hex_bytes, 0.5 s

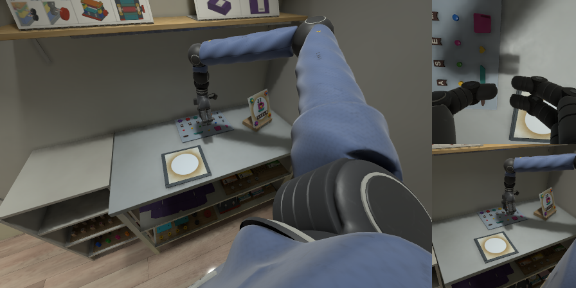R -70 557 775, 1 100 -2, 37 -2 -93, 18, tips 0 -21 158, 15 20 160, -15 20 160. Camera 1493, 0 69 72, 100 0 0

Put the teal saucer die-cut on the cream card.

86947C82D80E8097E5E13800800800800800800800800800
